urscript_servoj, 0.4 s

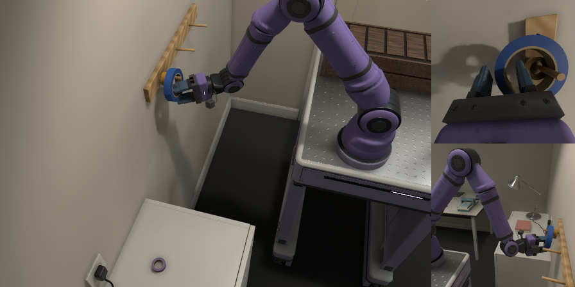R joints 87 34 -7 123 -35 -66 -77, 297 -727 1120, 48 -87 -13, 10 -9 99, 47. Camera 1195 -326 2064, -60 -18 -78, -27 96 -1
servoj([1.5228, 0.6007, -0.1166, 2.1548, -0.6152, -1.1520, -1.3361])
rq_move(128)

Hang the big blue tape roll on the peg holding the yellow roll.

servoj([1.5173, 0.5635, -0.1246, 2.2327, -0.6092, -1.1866, -1.3598])
